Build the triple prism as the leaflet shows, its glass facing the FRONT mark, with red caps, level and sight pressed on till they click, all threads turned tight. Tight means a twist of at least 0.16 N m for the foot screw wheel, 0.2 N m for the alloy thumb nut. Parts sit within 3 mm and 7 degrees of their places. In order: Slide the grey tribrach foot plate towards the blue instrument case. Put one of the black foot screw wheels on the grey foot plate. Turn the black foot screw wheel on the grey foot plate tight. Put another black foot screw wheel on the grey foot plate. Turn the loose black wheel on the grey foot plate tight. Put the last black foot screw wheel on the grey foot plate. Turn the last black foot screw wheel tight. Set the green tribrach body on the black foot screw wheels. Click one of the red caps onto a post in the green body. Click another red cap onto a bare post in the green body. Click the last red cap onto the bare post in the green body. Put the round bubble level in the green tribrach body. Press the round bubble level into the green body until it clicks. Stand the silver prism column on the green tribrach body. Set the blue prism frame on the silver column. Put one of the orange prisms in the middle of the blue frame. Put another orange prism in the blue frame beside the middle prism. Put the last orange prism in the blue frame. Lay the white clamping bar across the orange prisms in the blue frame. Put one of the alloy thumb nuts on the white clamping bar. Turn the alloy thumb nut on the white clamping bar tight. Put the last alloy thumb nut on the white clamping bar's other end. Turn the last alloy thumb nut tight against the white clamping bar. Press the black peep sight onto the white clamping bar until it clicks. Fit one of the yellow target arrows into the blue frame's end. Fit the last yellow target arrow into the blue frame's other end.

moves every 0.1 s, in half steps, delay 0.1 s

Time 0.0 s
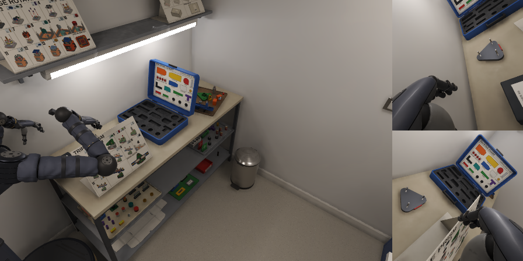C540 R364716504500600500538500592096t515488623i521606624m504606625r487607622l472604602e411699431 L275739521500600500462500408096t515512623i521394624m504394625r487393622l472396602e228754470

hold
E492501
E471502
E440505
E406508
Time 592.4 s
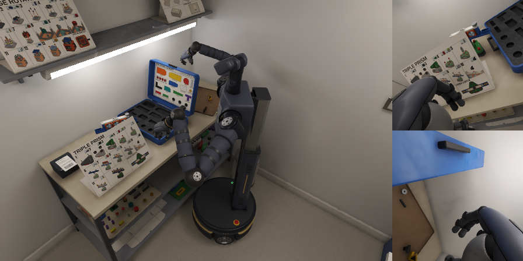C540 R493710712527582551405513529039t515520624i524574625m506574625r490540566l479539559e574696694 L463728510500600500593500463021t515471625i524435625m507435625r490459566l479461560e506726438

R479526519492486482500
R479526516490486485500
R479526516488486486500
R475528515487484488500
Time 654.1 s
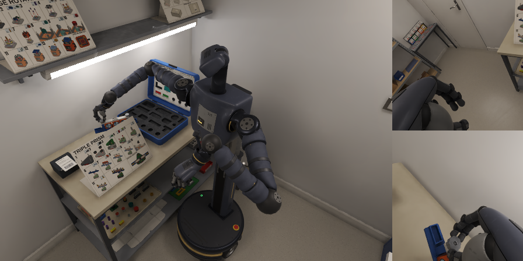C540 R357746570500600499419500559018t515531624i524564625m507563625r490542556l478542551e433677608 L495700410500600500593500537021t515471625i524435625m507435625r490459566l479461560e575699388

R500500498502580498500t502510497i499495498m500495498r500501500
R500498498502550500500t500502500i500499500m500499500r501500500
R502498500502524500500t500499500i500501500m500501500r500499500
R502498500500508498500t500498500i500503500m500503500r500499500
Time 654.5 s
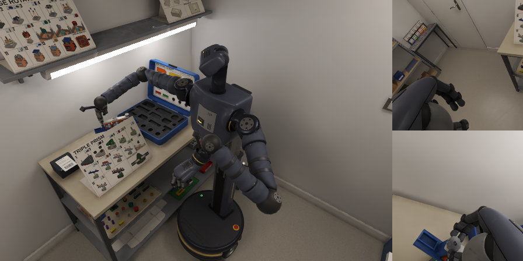C540 R356746570499600500457500590020t514530624i524565625m507564625r490542556l478542551e426679600 L495701410501600500593499537021t515471625i524435625m507435625r490459566l479461560e576698388

Rt501497500i500504500m500504500r499500500
Rt501494500i500506500m500506500r500500501l500499501
Ri500504500r500499502l500500503
Rr500499505l500499504
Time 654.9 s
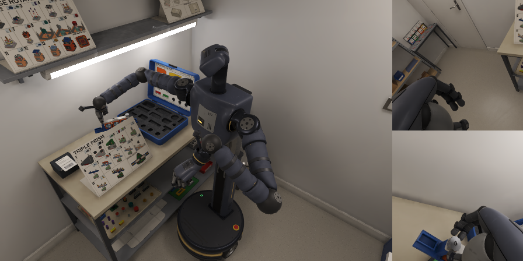C540 R356746570500600500458500591029t515525624i524570625m507569625r490541557l478541552e426679599 L495701410500600500593499537021t515471625i524435625m507435625r490459566l479461560e576698388

R500500500500494500500
R500500500500466500500l501497504
R502500502500436500500r500500502l501498503
R502498502500414500500r500500502l501499503
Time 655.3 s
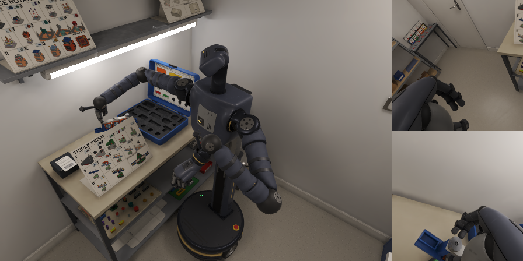C540 R356746569500600500444500583033t515523624i524571625m507571625r490540561l478539557e429678604 L495701409501600500593499537021t515471625i524435625m507435625r490459566l479461560e576698388

R502498502498400500500r500500502
R502500502498394500500r500500502l500500502e561484557 Le498500500
R502500502498398500500r500500502
R502498500498408502500r500500502
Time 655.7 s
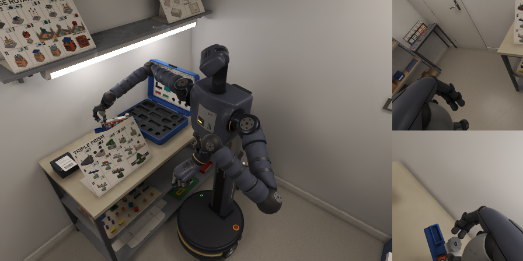C540 R357746570501600500403501524033t515523624i524571625m507571625r490540564l479539559e441674615 L495700410500600500593499537021t515471625i524435625m507435625r490459566l479461560e576698388

R500500502498420502500
R500500502498430500500r500500501
R498498502498440500500
R498498502498446500500
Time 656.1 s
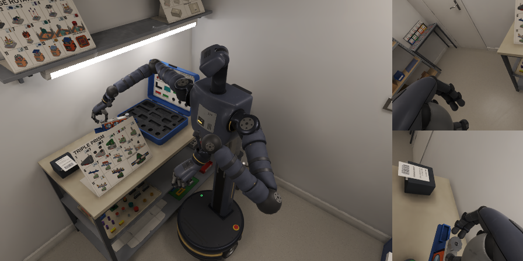C540 R357746570501600500405501468033t515523624i524571625m507571625r490540566l478539560e444673618 L495700410500600500593499537021t515471625i524435625m507435625r490459566l479461560e576698388

R500500502500448502500
R500500500500446502500
R500500500500442500500t500505500i500495500m500495500
R500500500500434500500
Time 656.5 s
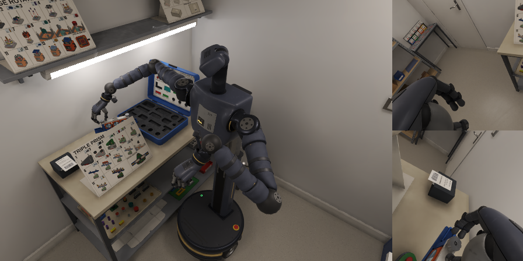C540 R357746570500600500425500434033t515523624i524571625m507571625r490540566l478539560e442674616 L495700410500600500593499537021t515471625i524435625m507435625r490459566l479461560e576698388

R500500500500428500500i500495500m500495500
R498498500498428500500t500504500i500495500m500495500
R498498498498436500500t500504500i500495500m500499500
R500500498500460500500t500504500i500495500m500501500
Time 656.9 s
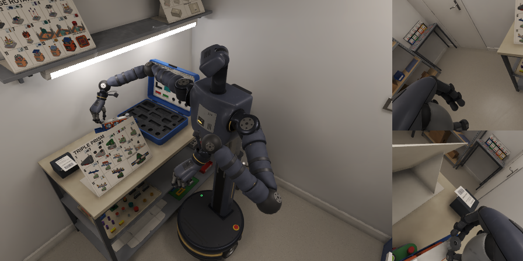C540 R356746571500600500466500406022t515528624i524565626m507565626r490540566l478539560e434676609 L495701410500600500593499537021t515471625i524435625m507435625r490459566l479461560e576698388

Rt500504499i499498499m500498499
Rt501511497i499495498m499494498r500500498l501501498
Rt502517494i498492497m499490497r500500497
Rt502518494i498491497l501501497
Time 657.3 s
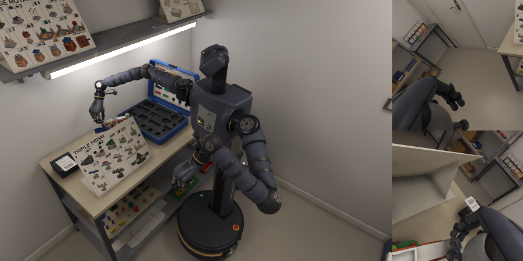C540 R356746570500600500478500403019t515530624i524564625m506564625r490540565l479539559e433677608 L495701410500600500593499537021t515471625i524435625m507435625r490459566l479461560e576698388

R500500500500508500500t502518494i498490497m500491497r500500497l501500497
R500500500500532500500r500500497
R502498500500558500500l500500498
R504498500500572500500r500500497l500500498
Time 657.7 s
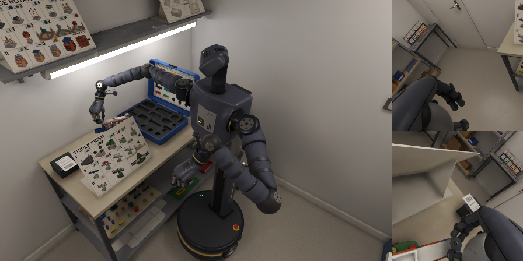C540 R356746570501600500463500407018t515530624i524564625m506563625r490540561l479540556e437676612 L495701409501600500593499537021t515471625i524435625m507435625r490459566l479461560e576698388

R502498500500574500500e540492534
R500500498500568500500r500501497l500501498
R500500498500560500500
R502500498500550500500
